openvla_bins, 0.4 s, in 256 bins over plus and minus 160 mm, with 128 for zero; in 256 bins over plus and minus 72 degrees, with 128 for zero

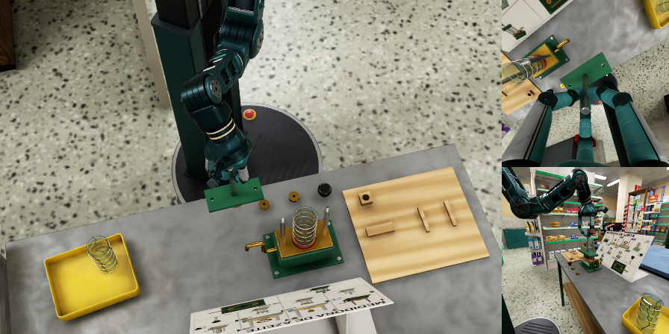R -43 15 1575, 3 49 87, -66 -64 38, 5, tips 0 -11 152, 10 6 152, -8 5 151. Base. Camera 1668, -4 -48 -88

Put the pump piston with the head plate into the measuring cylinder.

155 108 67 128 128 128 38 128 128 128 128 128 128 128 128 128 128 128 128
